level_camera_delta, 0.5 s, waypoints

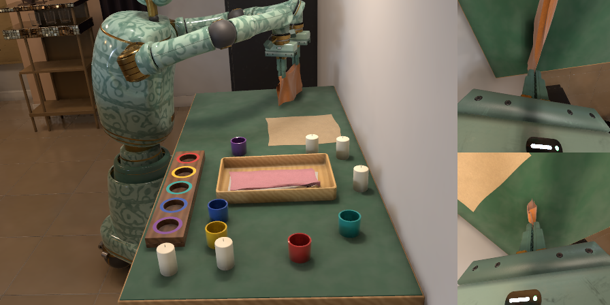R 159 538 1741, 0 100 0, -91 0 42, 2. L 229 536 1893, 1 100 0, -90 1 44, 2. Base. Camera 1467, -3 44 90, 100 8 0

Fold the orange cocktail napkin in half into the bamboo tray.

R450475552500540500499 L497477519501540500501 B500500500
